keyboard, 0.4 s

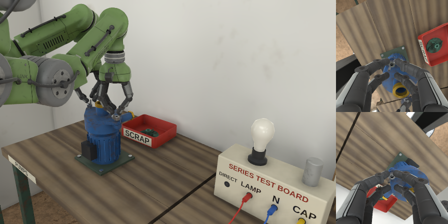R -147 361 867, 0 100 0, -100 0 4, 6, tips 18 -12 146, 18 10 146, -18 11 146, -18 -10 146. L -255 361 962, 0 100 0, 89 0 45, 10, tips 18 13 146, 18 -13 146, -18 -13 147, -18 13 146. Base. Camera 576, 1 39 92, 100 -4 0

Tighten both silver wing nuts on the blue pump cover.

R> f1 q49 z3 thumb 0 -1 1 middle 0 1 1 ring 0 -1 0 L> q48
